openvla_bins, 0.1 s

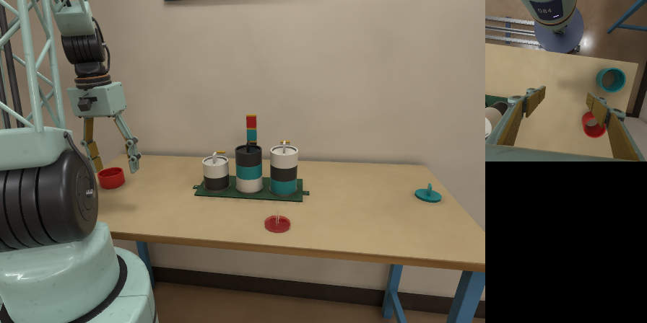R -385 11 922, 7 91 40, -98 -1 19, 110. Base. Camera 1289, -3 -92 -39

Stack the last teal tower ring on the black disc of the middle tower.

109 134 128 128 128 128 160 128 128 128
